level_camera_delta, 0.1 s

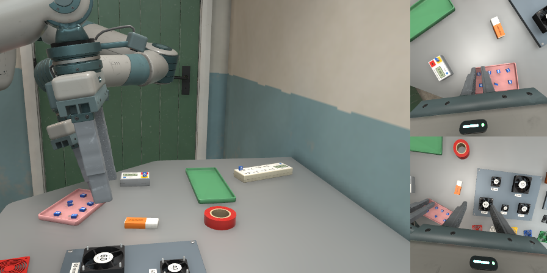R -142 204 487, 17 99 3, 17 0 -99, 70. L -210 309 690, 32 94 -7, -23 0 -97, 15. Camera 332, 1 25 97, 100 -4 0

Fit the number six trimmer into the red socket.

R500500500 L500502499500491500500
